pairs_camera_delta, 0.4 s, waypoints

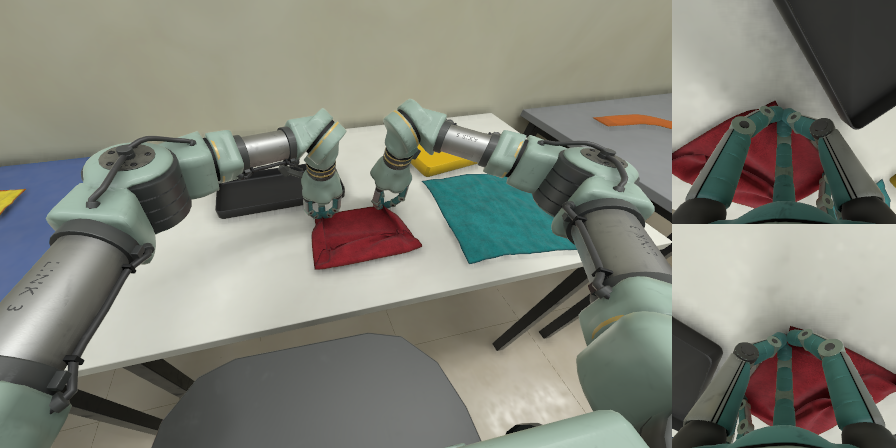R 120 -57 707, -6 53 84, 29 82 -50, 1, tips 0 -5 149, 10 6 148, -6 5 149. L -35 -30 682, -3 53 85, -14 -84 52, 0, tips 0 5 148, 8 -4 149, -7 -4 149. Base. Head -11 46. Camera 499, 0 -69 -72

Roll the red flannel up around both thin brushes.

R: position x=+1 y=-7 z=-11 rotation rx=+0.1 ry=+0.0 rz=+0.0 grip=+34 thumb thumb_x=+0 thumb_y=+27 thumb_z=-19 index index_x=-32 index_y=-19 index_z=-25 middle middle_x=+32 middle_y=-19 middle_z=-29 | L: position x=+0 y=-6 z=-12 grip=+38 thumb thumb_x=+0 thumb_y=-27 thumb_z=-19 index index_x=-33 index_y=+18 index_z=-28 middle middle_x=+33 middle_y=+19 middle_z=-29 | base forward=+0 left=+0 turn_left=+0.0
